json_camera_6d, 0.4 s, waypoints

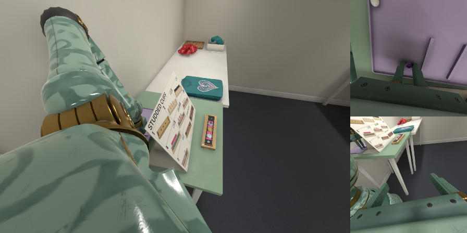R 287 470 233, -4 -34 94, 100 -6 2, 110. L -181 119 664, 0 71 70, 31 -67 68, 22. Base. Head 60 45. Camera 569, 0 -71 -70
{"right": {"position": [0.287, 0.470, 0.233], "rotation": [-0.053, -0.939, -0.339, 0.998, -0.064, 0.020], "gripper": 0.110}, "left": {"position": [-0.181, 0.119, 0.664], "rotation": [-0.952, -0.215, 0.219, 0.307, -0.667, 0.679], "gripper": 0.022}, "base": [0.000, 0.000, 0.000], "head": [1.048, 0.779]}

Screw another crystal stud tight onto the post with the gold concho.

{"right": {"position": [0.287, 0.470, 0.233], "rotation": [-0.053, -0.939, -0.339, 0.998, -0.064, 0.020], "gripper": 0.110}, "left": {"position": [-0.181, 0.118, 0.663], "rotation": [-0.952, -0.215, 0.219, 0.307, -0.666, 0.680], "gripper": 0.000}, "base": [0.000, 0.000, 0.000], "head": [1.048, 0.779]}
